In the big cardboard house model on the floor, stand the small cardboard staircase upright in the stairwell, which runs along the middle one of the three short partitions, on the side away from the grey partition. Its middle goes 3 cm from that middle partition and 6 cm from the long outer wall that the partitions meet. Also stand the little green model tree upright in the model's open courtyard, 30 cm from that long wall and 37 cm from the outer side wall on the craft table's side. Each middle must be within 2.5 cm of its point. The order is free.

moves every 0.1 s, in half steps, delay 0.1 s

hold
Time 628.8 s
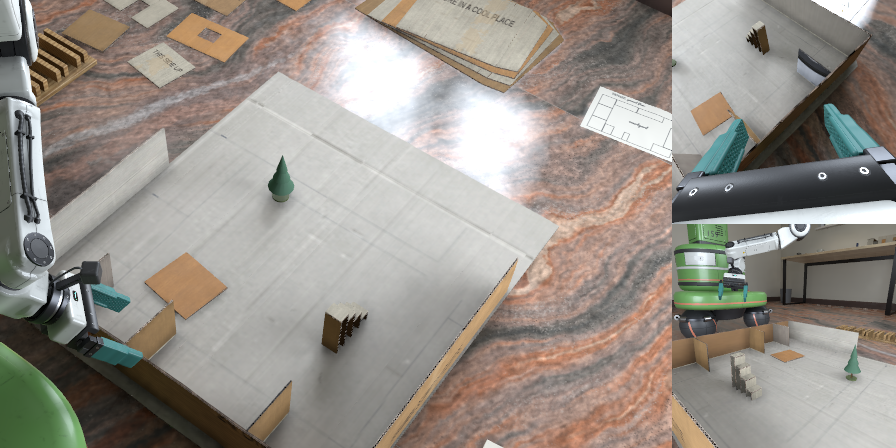C550 R447808452568571515530492405094e401726519

R500502500
R500506500
R500506500e500508500
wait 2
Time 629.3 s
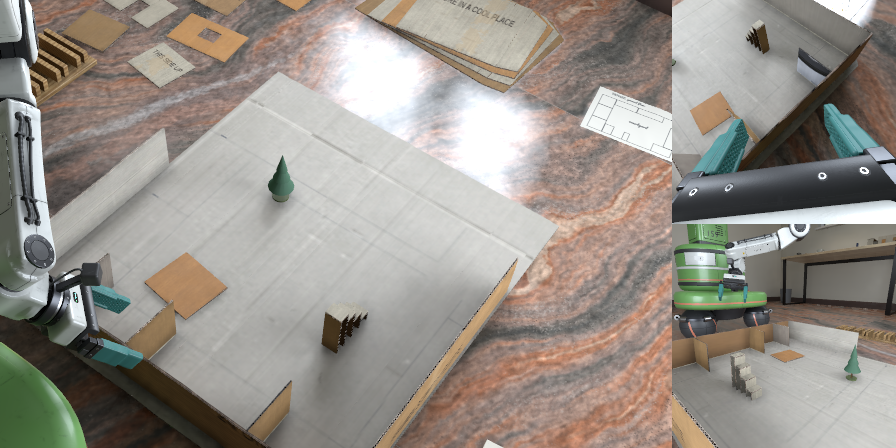C550 R447809452568571515530492405094e401728519

hold
hold
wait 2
R514502509500506500460
R529506516502514499500
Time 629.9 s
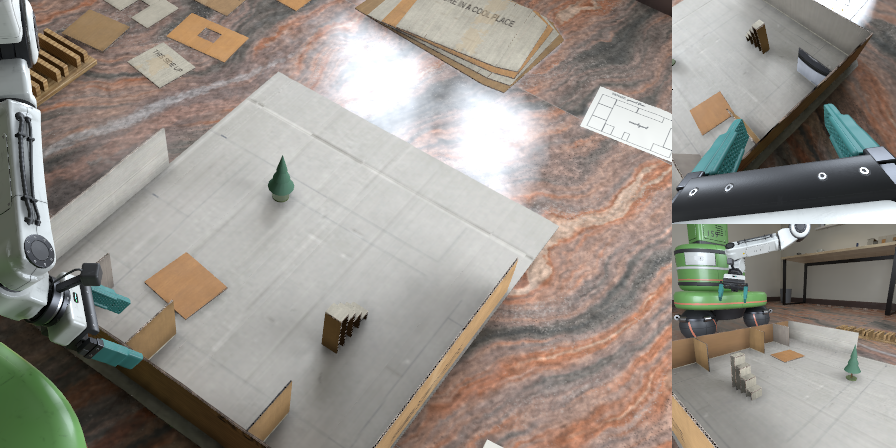C550 R447809452568571515529492405094e401727520

R548510527503522501500
R559512535503530501500
R563512539503536501500e555462553
R561510536502538499500
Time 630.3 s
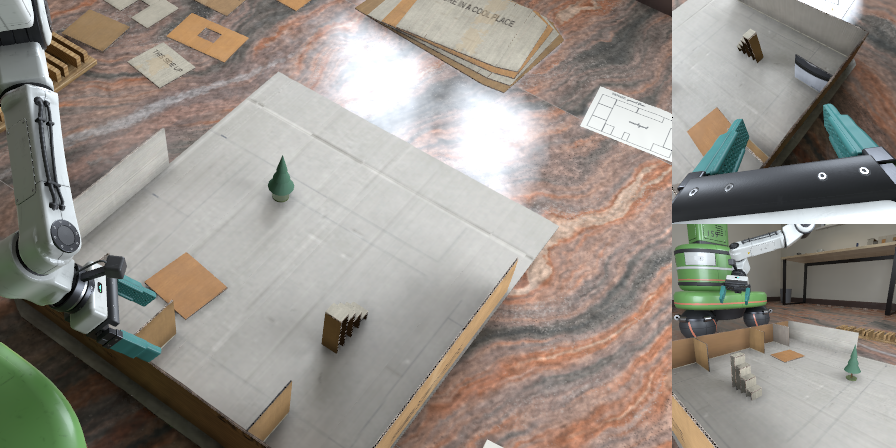C550 R459811459570571502508495400079e409721528

R560510532502538499500e540462542
R557510531503538501500e519464535
R552510531503538501500e511466530
R552510531503540501500e518468527
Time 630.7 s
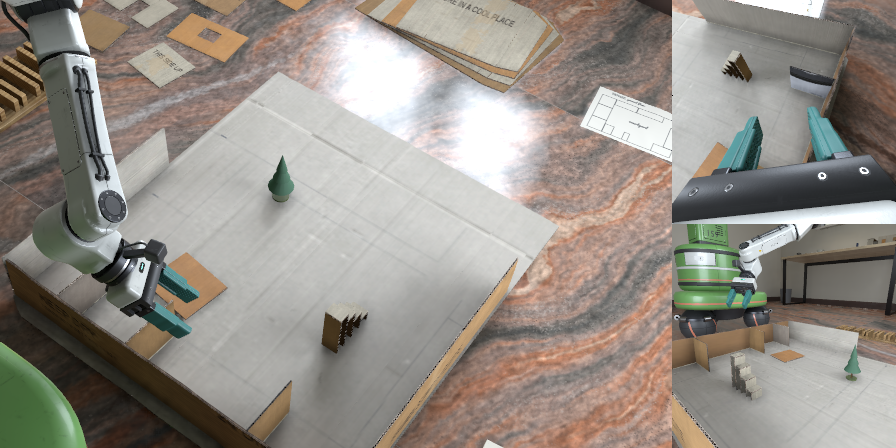C550 R470813465568572486484496401054e415714536

R553512533504540500500e528470524
R560512537502536499500e540472520
R571512544502530499500e543478514
R582514554502522499500e551482507
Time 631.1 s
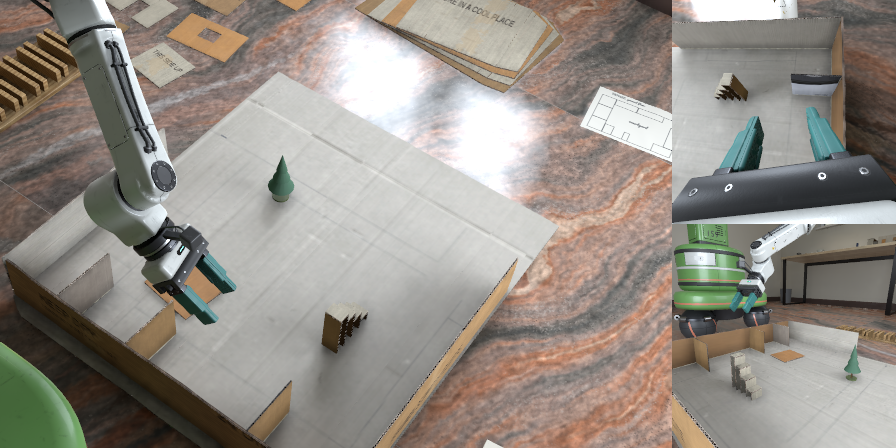C550 R484816474562572469456499410054e422708540

R588516560500516500500e564484502
R591518561501512502500e572486496
R593522557501510502500e572494487
R591526554502510499500e567504476
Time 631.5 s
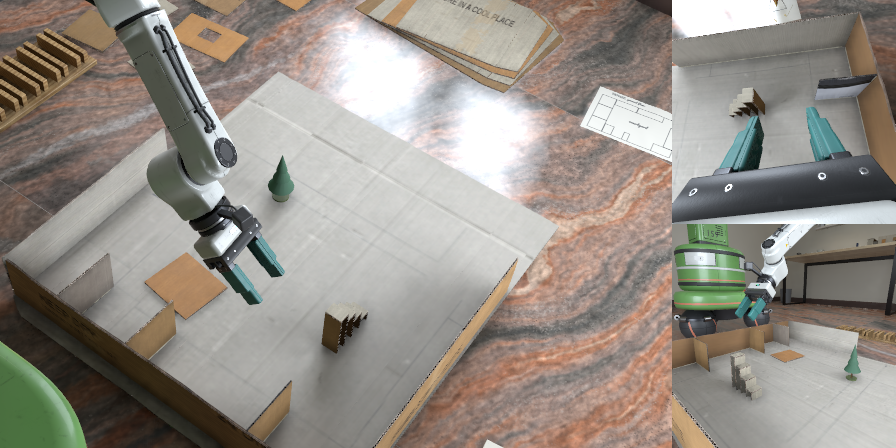C550 R501820485559572464448499415054e437706539

R580534537502508499500
R567540519500508500500
R542538503
R522526495500502500500e500532473
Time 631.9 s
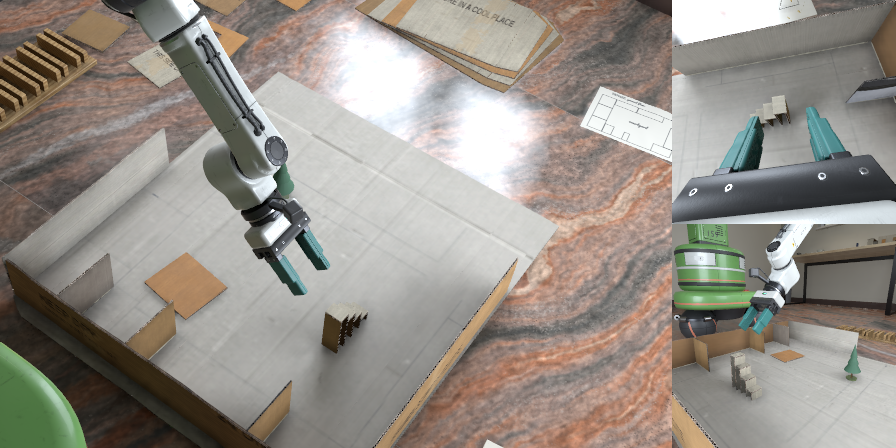C550 R517827492556572460442499418054e446711531

R510512493
R506502495501500497500
hold
hold
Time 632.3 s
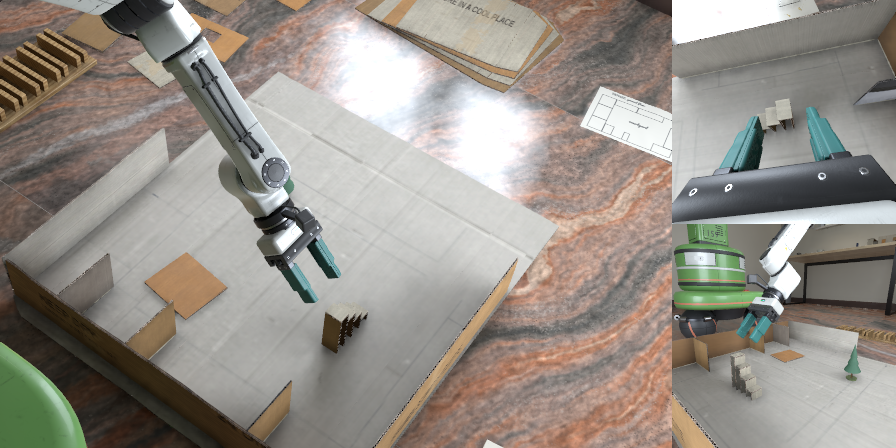C550 R519830491556572459442500419054e445714529

hold
hold
R501500502
R501510502e500512500
R500526500e500528500
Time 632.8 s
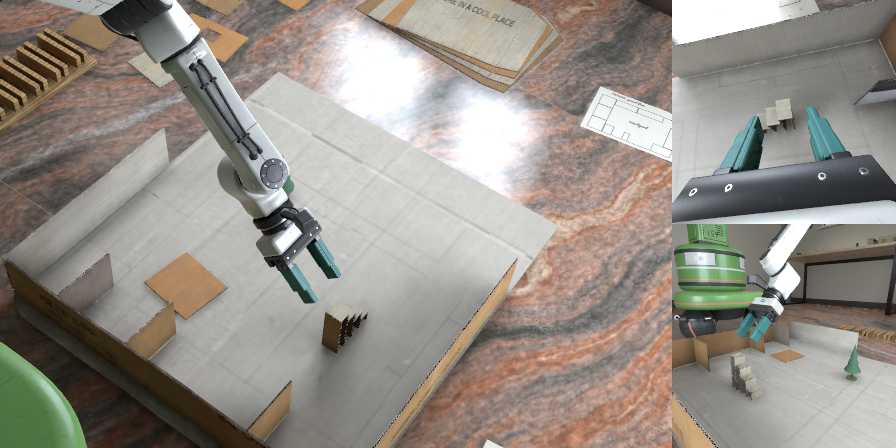C550 R519831491557572460442500419054e445715529

R499540498e499542498
R500544500e496546497
R500540500e500542500
R500528500e503528505
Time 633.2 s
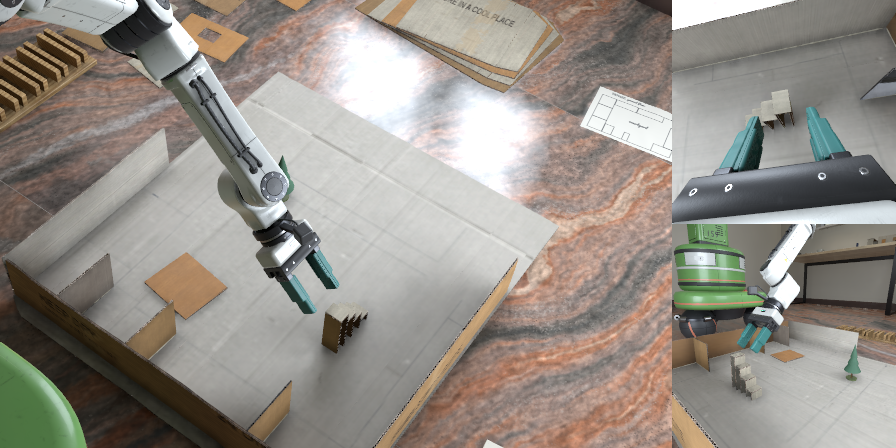C550 R519840491557572460442500419054e444724529

Re505512504
hold
hold
hold
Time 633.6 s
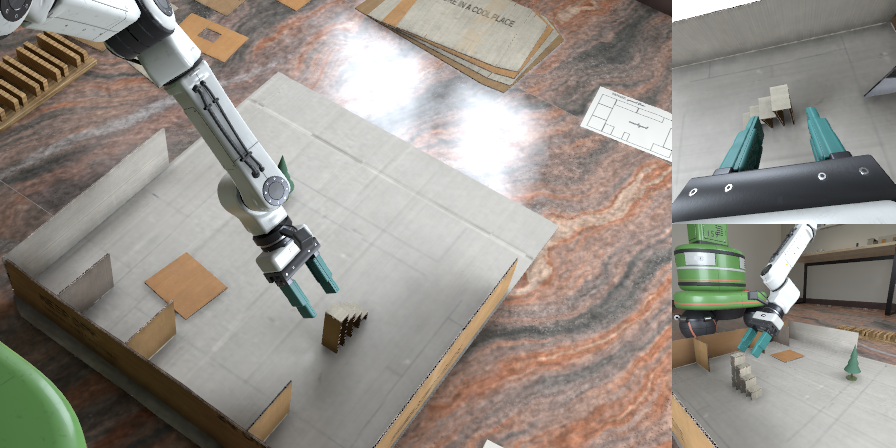C550 R519841491557572460442500419054e445725529

hold
R506498495496500497484
R512498489494500492500
R518498486491500487500
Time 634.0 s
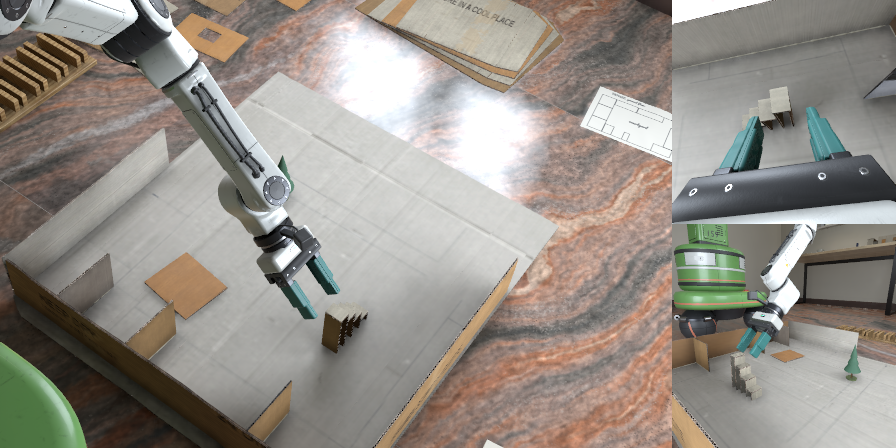C550 R521841490559568457442500419054e442728528

R521496484489500483500
R524498485489500483500
R520502487492500489500e470550443
R516506487495500494500e493532456
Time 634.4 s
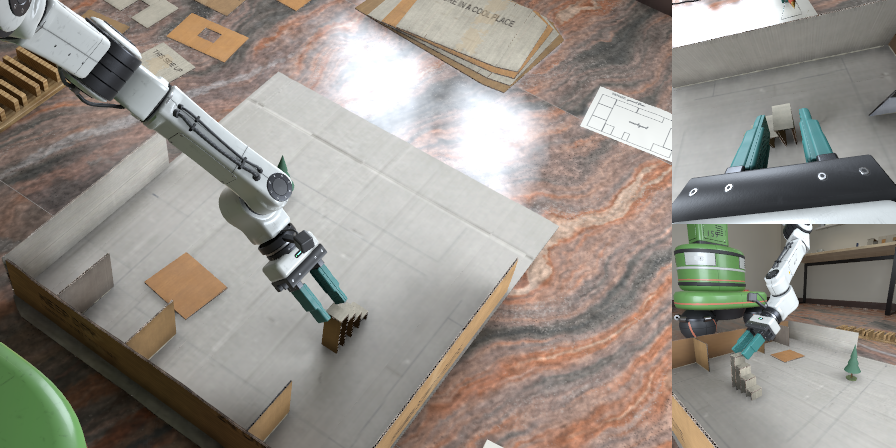C550 R525841487565560453441500419038e432740517

R514510488
R510508493
hold
hold
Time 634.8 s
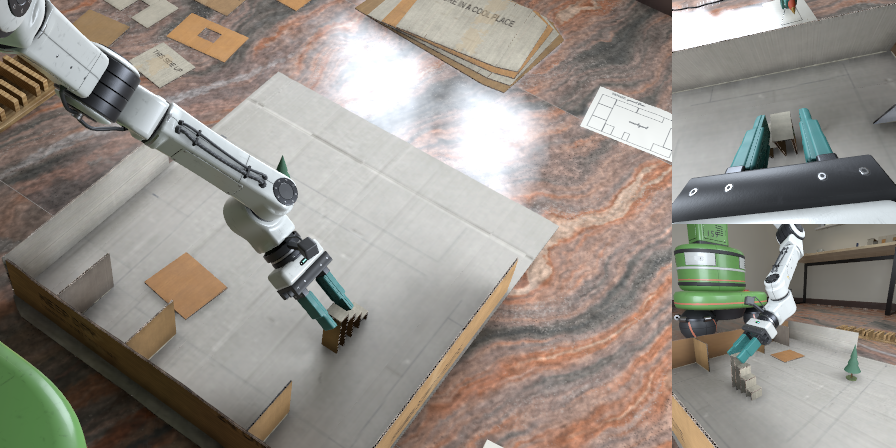C550 R527842485565559452442499419038e433742513

R501500502500500500481
hold
hold
hold
hold
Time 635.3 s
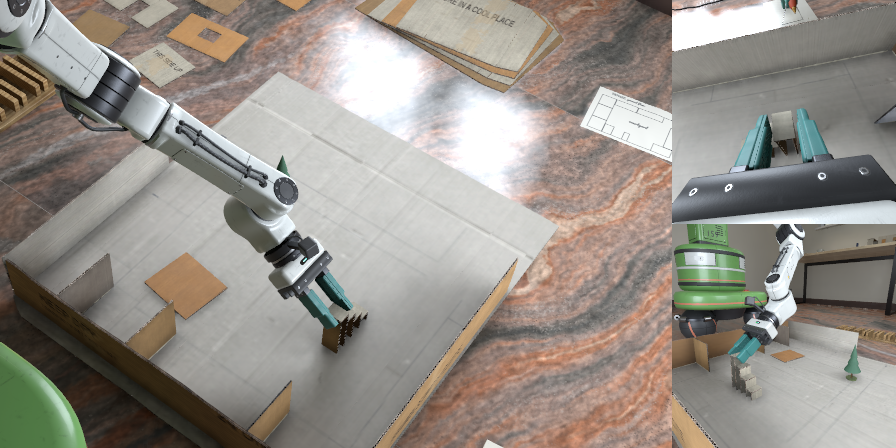C550 R527842486565559452442499419024e433742512

hold
hold
R500498500500500500495
hold
hold
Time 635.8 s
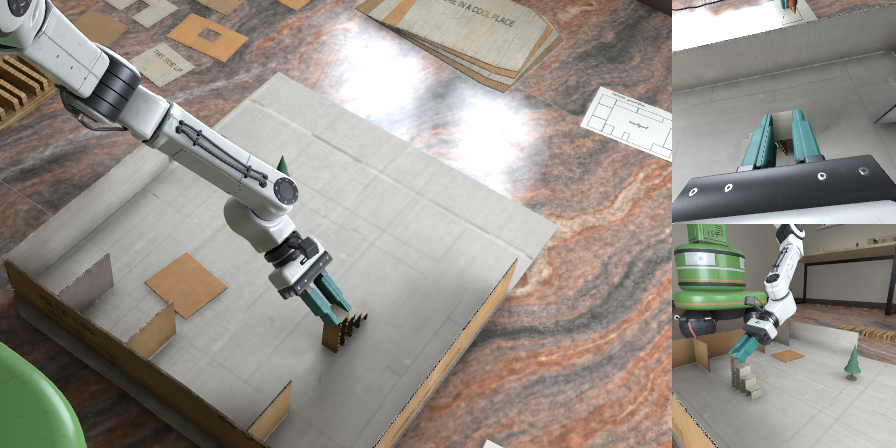C550 R527842486565559452441499419023e433742513

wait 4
R498482501502500499500
R493464499
R470450495502500499500
R441452486
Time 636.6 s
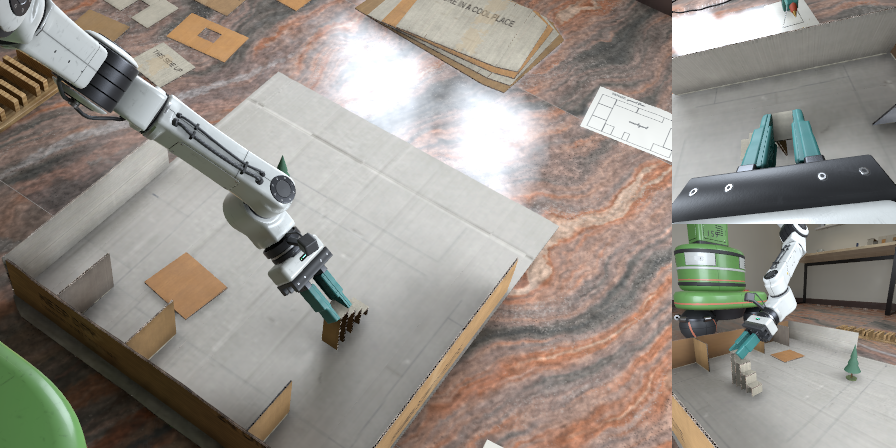C550 R525836485566559453442501419023e431736522

R411470481
R396490478498502501500
R390498476
R389500477
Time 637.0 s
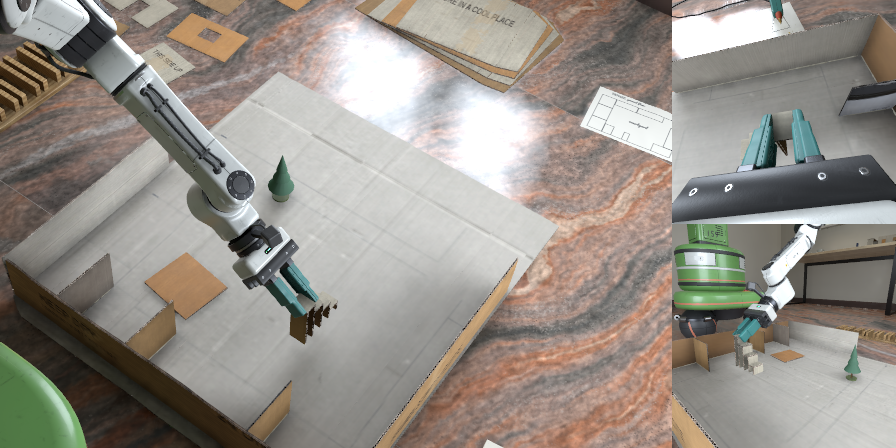C550 R507832482566559453442501419023e417730531

R389502477500502500500
R391502478500504500500
R392504475
R395506476
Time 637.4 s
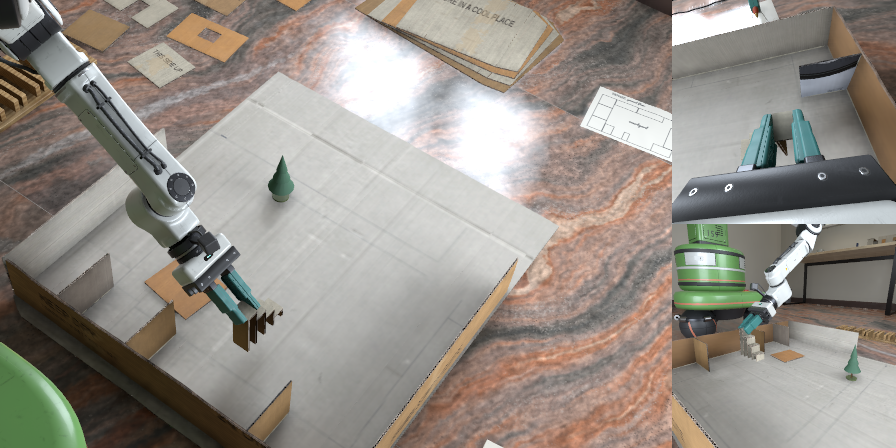C550 R483833477565559452440501420023e397729529

R408508476
R423510477
R432514477
R440516480
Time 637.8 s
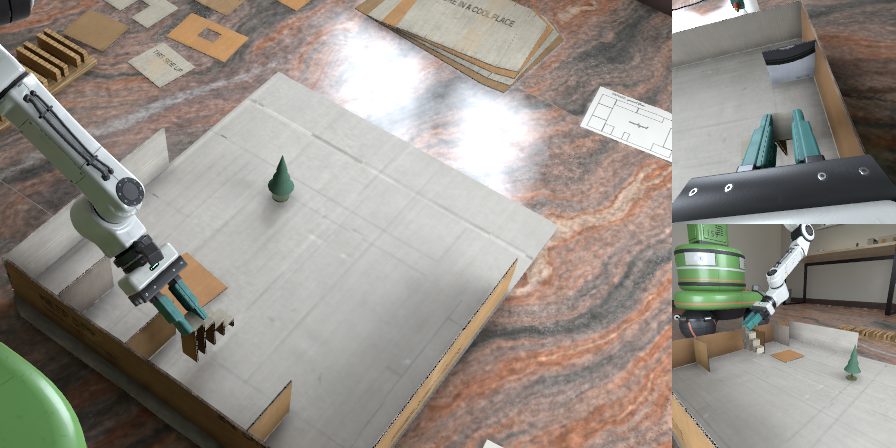C550 R465834472565559452440501420023e378730519

R455514483
R469510489
R484506495
hold
